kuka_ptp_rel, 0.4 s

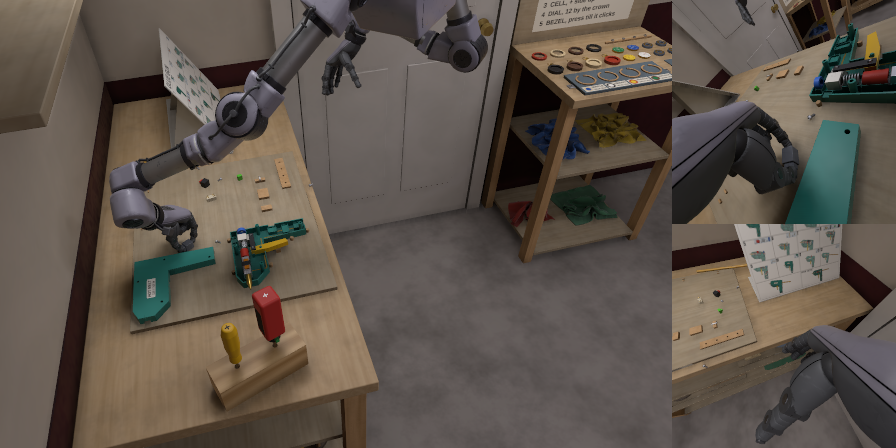R joints -29 1 136 -157 91 -165, 222 -64 1049, -37 44 -82, 92 6 -39, 96, tips 15 -12 123, 26 105 124, 5 106 125, -16 106 122, -40 102 103. L joints 23 42 34 73 -91 -127, 332 564 893, 0 -1 -100, -8 100 -1, 13, tips 13 -26 124, 22 -64 125, 5 -44 67, -11 -40 59, -27 -38 54. Torso joints 730. Base. Camera -515 1199 1846, 39 -62 -68, -87 -50 -4

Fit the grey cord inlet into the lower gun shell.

L: PTP_REL {A1 -6.46, A2 2.64, A3 11.26, A4 5.30, A5 -0.83, A6 6.56}
L: GRIP(0.5)
L: SET_thumb({thumb_x 1.0, thumb_y -0.7, thumb_z 0.6})
L: SET_middle({middle_x 0.0, middle_y -0.6, middle_z -2.5})
L: SET_ring({ring_x 0.0, ring_y -0.5, ring_z -1.0})
L: SET_little({little_x -0.2, little_y -1.3, little_z -2.4})
